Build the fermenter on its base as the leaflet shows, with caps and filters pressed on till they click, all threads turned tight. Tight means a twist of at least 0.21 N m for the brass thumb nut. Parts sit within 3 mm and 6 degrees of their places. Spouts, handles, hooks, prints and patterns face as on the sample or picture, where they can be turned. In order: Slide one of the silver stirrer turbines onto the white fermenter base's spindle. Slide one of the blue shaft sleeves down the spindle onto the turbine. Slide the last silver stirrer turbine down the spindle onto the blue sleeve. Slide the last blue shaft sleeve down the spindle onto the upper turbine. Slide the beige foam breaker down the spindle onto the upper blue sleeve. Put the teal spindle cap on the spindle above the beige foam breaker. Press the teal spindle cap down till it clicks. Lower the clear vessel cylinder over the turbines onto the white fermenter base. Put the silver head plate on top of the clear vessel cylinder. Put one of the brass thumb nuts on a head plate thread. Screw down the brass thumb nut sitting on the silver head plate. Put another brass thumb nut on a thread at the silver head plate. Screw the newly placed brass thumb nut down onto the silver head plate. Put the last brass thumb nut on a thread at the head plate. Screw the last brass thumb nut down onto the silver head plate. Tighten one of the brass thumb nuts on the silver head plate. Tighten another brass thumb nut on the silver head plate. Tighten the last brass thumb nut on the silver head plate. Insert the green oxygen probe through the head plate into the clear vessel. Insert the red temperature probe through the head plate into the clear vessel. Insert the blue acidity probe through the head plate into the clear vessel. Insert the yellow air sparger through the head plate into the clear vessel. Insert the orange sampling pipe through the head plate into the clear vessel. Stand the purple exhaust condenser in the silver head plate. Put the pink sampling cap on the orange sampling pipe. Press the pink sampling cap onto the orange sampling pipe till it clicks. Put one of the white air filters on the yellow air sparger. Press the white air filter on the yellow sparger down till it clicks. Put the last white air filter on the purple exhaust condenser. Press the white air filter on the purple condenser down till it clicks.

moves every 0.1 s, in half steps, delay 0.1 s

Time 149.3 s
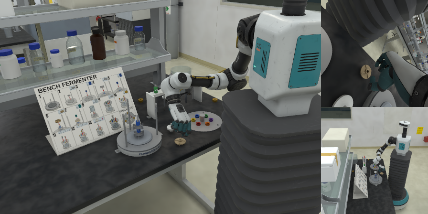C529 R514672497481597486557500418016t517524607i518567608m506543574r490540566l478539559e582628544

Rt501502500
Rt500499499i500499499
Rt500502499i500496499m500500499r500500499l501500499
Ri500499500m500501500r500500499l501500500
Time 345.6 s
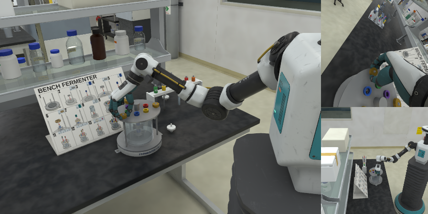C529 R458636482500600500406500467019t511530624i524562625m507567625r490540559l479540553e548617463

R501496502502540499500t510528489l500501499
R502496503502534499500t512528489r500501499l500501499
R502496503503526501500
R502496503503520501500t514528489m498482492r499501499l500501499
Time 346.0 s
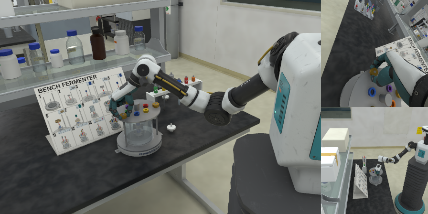C529 R458636482500600500401500488018t508530623i525560625m508567626r490541557l478541552e549620460

R502496503502516499500
R502496503500516500500t515528489m497481492r499502499
R502496503500516500500
R502496499500500500500t516528489
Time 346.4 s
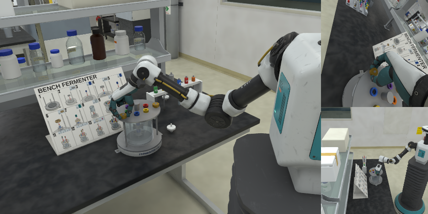C529 R458636482499600500400499499018t509530623i525560625m506567626r490542556l478542551e549622458

Rt516528489i496488495m500482493
hold
hold
hold
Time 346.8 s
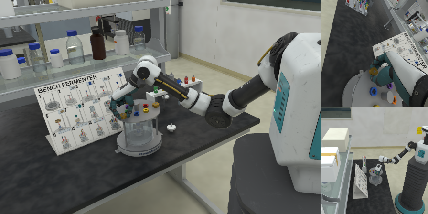C529 R458636482500600500400500497018t512530624i525561625m505566626r489543556l478542551e549621459

Rt514527489m500483493
Rt507513496i498494498m500492497
Rt499500500i500501500m501500500
Rt500498500i500503500m500502500
Rt500496500i500505500m500504500
Rt502492500i500509500m500508500r500498502l500499502
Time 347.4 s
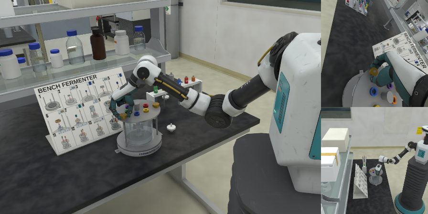C529 R458636482500600500400500497024t512527624i525565625m505569626r489543556l478542551e549621459

Rt503492500i499510500m501507499r500499504l500499503
Rt503496500i499506500m501501499r500498507l501498506
Rl501499504
R502486496i499499500r500500504l500500503
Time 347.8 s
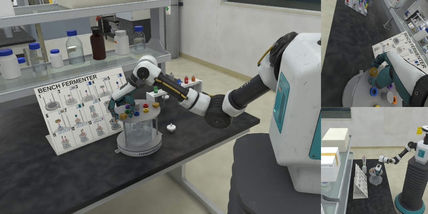C529 R458636482500600500400500498038t514521624i524573625m506574625r490541561l478540555e549621459

R502466496r500500502l500500502
R497450511502496499500r500500502
R493446530501488497500
R488454557499478494500r500500502l501500501
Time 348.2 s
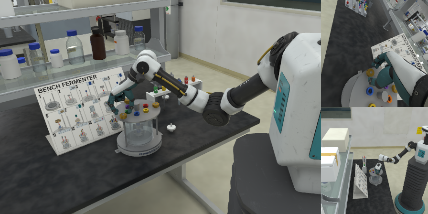C529 R457628484501600500400501494036t515521624i523572625m506573625r490541565l478540558e546617461

R486468581499470494500
R492482594497466495500r500499501l501500501
R499492594497466499500
R507500585499470503500l500499501
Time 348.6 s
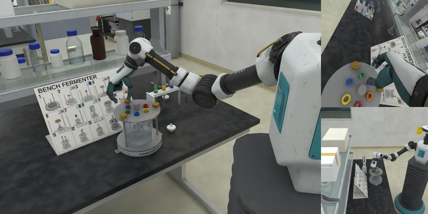C529 R455625502505600498404504472036t515521624i523572625m506573625r490540566l479540559e538602470

R515506575501474506500
R516514558502480508500
R514518538504488507500
R510516520503494505500
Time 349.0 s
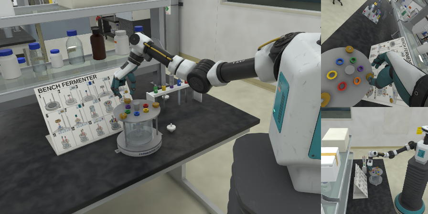C529 R457627514501600499409500460036t515521624i523572625m506573625r490540566l478539560e535593474

hold
hold
R502496496
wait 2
R502504496
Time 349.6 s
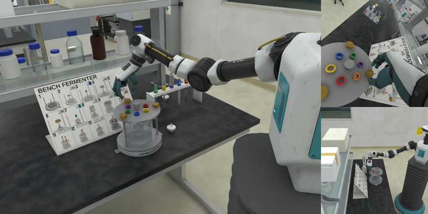C529 R458629516499600500409500458036t515521624i523572625m506573625r490540566l478539560e536592475

R503514498
R503520498
R502518496
R502516496502498499500
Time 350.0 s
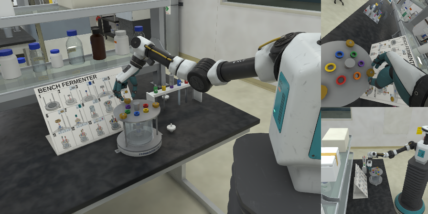C529 R458633517500600500409500458036t515521624i523572625m506573625r490540566l478539560e536593474

R502514496
R502508496500500500500
hold
hold
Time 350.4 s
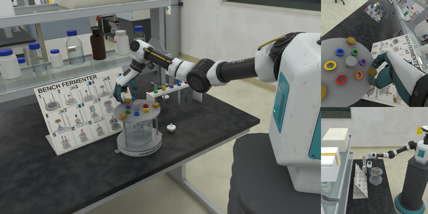C529 R458636516500600500409500458036t515521624i523572625m506573625r490540566l478539560e535593474

hold
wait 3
R504494495
hold
R504496495
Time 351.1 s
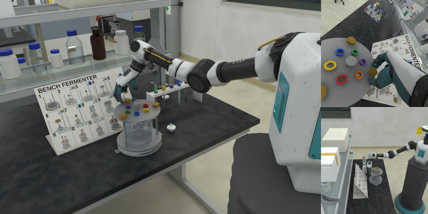C529 R458636516500600500409500458036t515521624i523572625m506573625r490540566l478539560e536594474

hold
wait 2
Rt500504500i500496500m501496500
hold
Ri500496500m500496500
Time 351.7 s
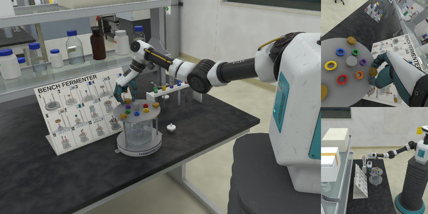C529 R458636516500600500409500458031t515524624i523569625m507570625r490540566l478539560e536594474

Rt500503500i500496500m500496500
Ri500496500m500496500
Rt500503500i500496500m500496500
Rt500500501i500496500m500501500
Rt500504499i500498499m500498499
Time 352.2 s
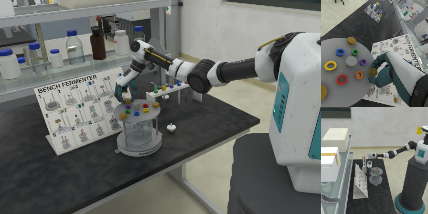C529 R458636516500600500409500458025t515526624i524565625m506567625r490540566l478539560e536594474

Rt501516496i499494498m500492497r500501498l501501498
Rt502521493i499492497m499489496r500500497
R503494498500508500500t502519494i499491497l501501497
R502494496500522500500t502519494i499490497m499489496r500500497
R502494496500532500500r500500497l501500498
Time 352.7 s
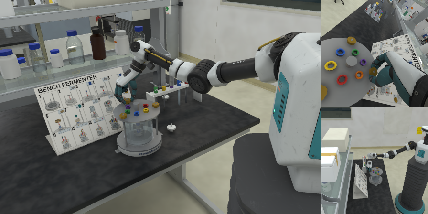C529 R458636516500600500408500461021t515528624i524564625m506566625r490540563l479540557e537596474

R502494496500538500500r500500497l500500498
R502494496500538500500r500500497l500500498
R504494495501538502500
R502494496501538502500r500501497l500501498
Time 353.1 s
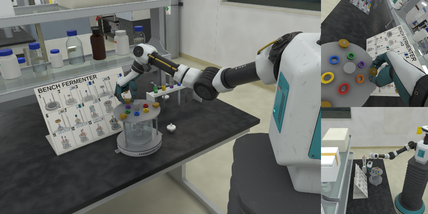C529 R458636516500600500401500485021t515528624i524563625m505565625r490540560l479540554e544603474

R503494498500538500500
R503494498500538500500t503520494i498490497r500501498l500501498
R503494498502538499500m500489496r500501498l500501498
R503494498502538499500t503518494i498491497
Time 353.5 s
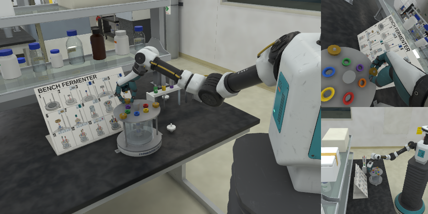C529 R458636516500600500401500511021t515529624i524563625m505566625r490541558l478541552e546608472

R503494498500538500500t503519494i497490497r500501499
R503494498500538500500t504522493i497488497m500487495r500502499
R503494498500538500500t504525491i497487496m500485494
R503496498502538499500t505526490i498486495
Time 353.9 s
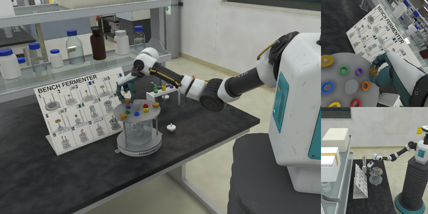C529 R458636516500600500407500537021t513529624i524564625m506566625r490543556l478542551e546612468

R503496498502538499500t506526490
R504496500499538498500
R504494500499538498500
R506494499499540498500t510526490m499484493
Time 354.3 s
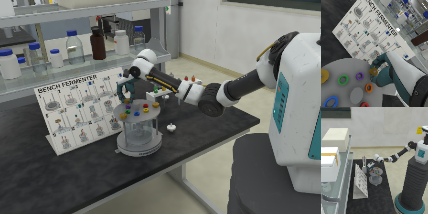C529 R457636516500600500419500559020t511529623i525563625m506566625r490543556l478542551e543613464

R506496499502540499500
R506496499502534499500
R506494499502524499500
R506494499499518498500t512526490i496486495
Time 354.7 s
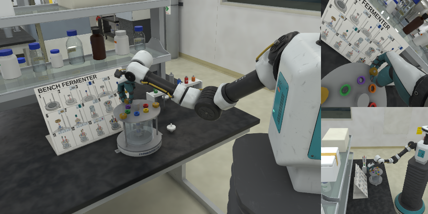C529 R457636516499600500435499576020t510530623i525563625m506566625r490543556l478542551e540614460

R506494499499514498500
R507496500501514497500
R509496499501514497500t506524491m500483493
R510496501501520497500
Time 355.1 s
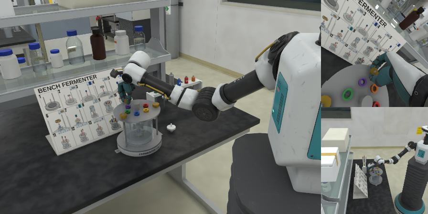C529 R457636516500600500443500582018t516531623i524562625m506567625r490543556l478542551e538614458

R510496501499528498500
R509496499499530498500
R509496499502526499500
R509496499501518497500
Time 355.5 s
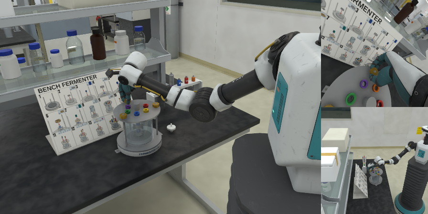C529 R457636516499600500457500590018t515531623i524562625m507567626r490543556l478542551e535613456

R512496500501516497500
R512496500499514498500
R512496500501516497500
R512496500501514497500t508524491i497488496m498481492
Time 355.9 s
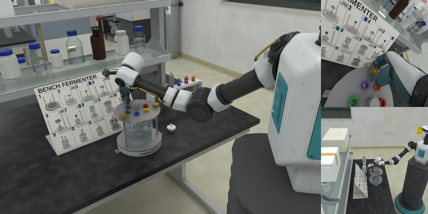C529 R457636516499600500465500594018t514531623i524561625m507567626r490543556l478542551e533612455

R512496500501516497500
R512496500499516498500
R512496500499516498500
R505494497500498500500
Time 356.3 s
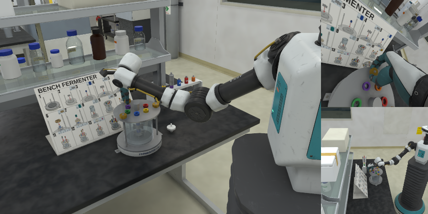C529 R457636516499600500473500596018t514531623i524561625m507567626r490543556l478542551e532611454

hold
hold
hold
hold
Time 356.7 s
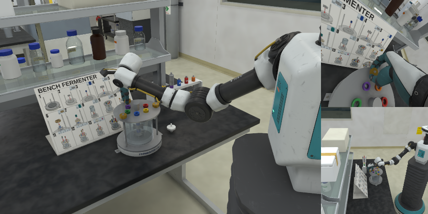C529 R456636516499600500471499596018t515531623i524561625m507567626r490543556l478542551e532611454

R502496496500500500500
hold
hold
hold
R502496496500500500500
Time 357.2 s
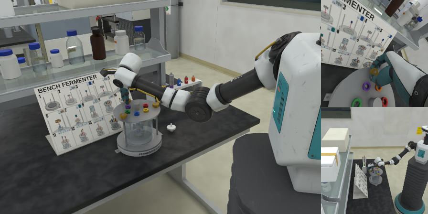C529 R456636516498600501471499596018t515531623i523561625m506567626r490543556l478542551e532611454

hold
hold
hold
R502496496500500500500
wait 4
Rt505512496i499495498m500490496
Rt501500500i500499500m500499500
Rt500498500i500502500m500502500
Rt500496500i500504500m500504500
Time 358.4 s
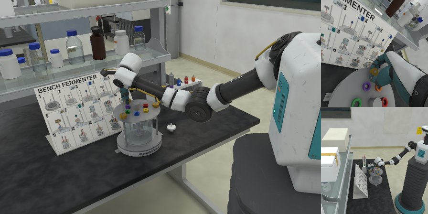C529 R456636516498600500470499596021t515529623i523562625m507569626r490543556l478542551e532611454

Rt500492500i500510500m500507499r500499502l500499501
Ri500511500m500507499r500496503l500500503
R502496499t500495501i500507501m500502500r500499505l500499503
Ri500502500m500499500r500499504l501498506
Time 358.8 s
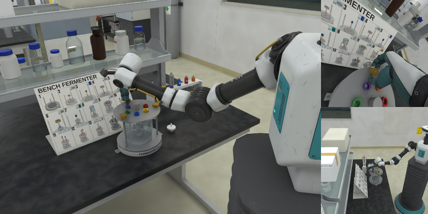C529 R456636516498600500471499596037t514522624i523573625m507576625r490540559l478541553e532611454

R504496500r499501505
R508496502501502497500r500499505l500500503
R510496501501482497500m500499500l500500502
R507494500502444499500r500500502
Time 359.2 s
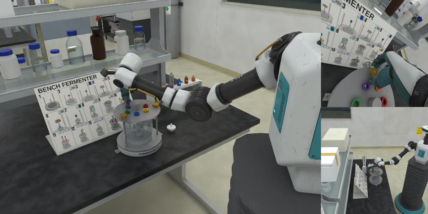C529 R457636516499600500468499595037t514521624i523572625m507574625r490540565l478540558e533612454

R506496499500414500500r500500501
R504496500501402502500l501500501
R501494497501400502500
R501494497501400502500
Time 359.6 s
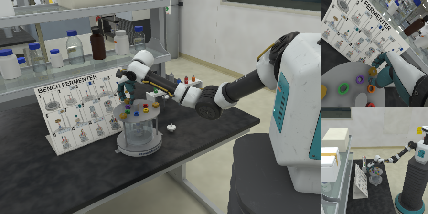C529 R458636517499600501419499558037t514521624i523572625m507573625r490540566l479539559e544613464

R500494496501398502500
R502496496501398502500
R501494497501404502500
R502494499500416500500
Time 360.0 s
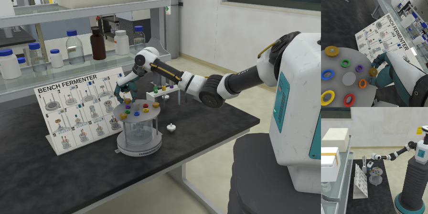C529 R458636517499600501400499493037t514521624i523572625m507573625r490540566l479539560e544605473

R501494497500426500500
R501494495501446502500
hold
hold
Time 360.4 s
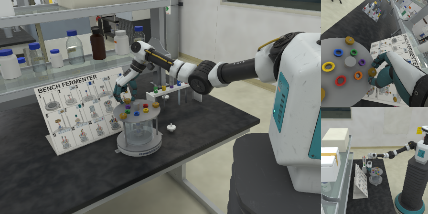C529 R457636517498600501409499458037t514521624i523572625m507573625r490540566l479539560e537595474

R505496497500500500500
hold
hold
Rt501505500i500496500m500495500
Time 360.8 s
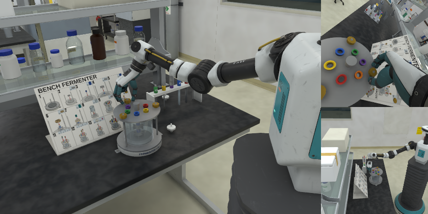C529 R457636517498600501410499457037t514521624i523572625m507573625r490540566l479539560e536594474

hold
Rt500505500i500496500m500495500
Rt500501500i500496500m500495500
Rt500499500i500496500m500495500
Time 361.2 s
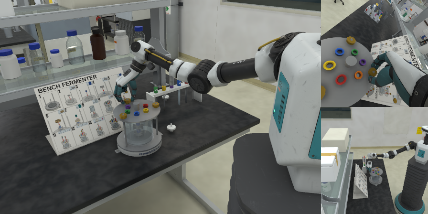C529 R457636517498600501410499457027t515525625i523568625m507567625r490540566l479539560e536594474

Ri500496500m500495500
Ri500496500m500497500
Ri500496500m500500499
Ri500496501m500501500
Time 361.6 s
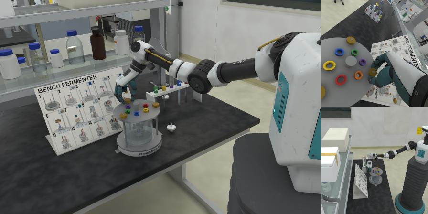C529 R457636516498600501410499457025t515523625i523563625m507564626r490540566l479539560e536594474

Rt500504500i500499500m500498500
Rt501514497i499495498m499492498r500500498l500500498
Rt502519495i499493496m499490496r500500497
R503496498500504500500t502521494i499491496m499489495l501500497
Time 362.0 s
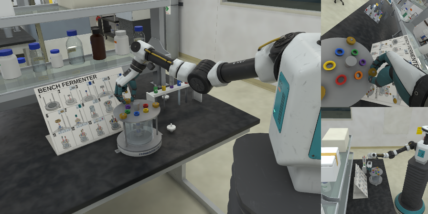C529 R457636516498600501410499457021t515526624i524562625m506563626r490540564l479539558e536594474

R503494498500518500500i499491497r500500497
R503494498500530500500r500500497l501500498
R503494498500536500500t502522493i498490497m500488495r500500497l500500498
R503494498500538500500t504525492i498489497m500486494r500500497l500500498
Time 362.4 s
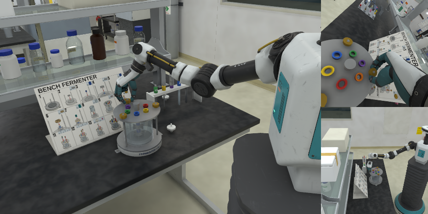C529 R457636516499600501404499473020t512527624i524561625m506564625r490540561l479539555e541600474

R503494498500540500500t506527490i498488496m499484493r500500497l500500498
R502494499500540500500t508528490l500501498
R503494501500540500500m498483492r500501498l500501498
R502494499501536502500t511527490l500501498
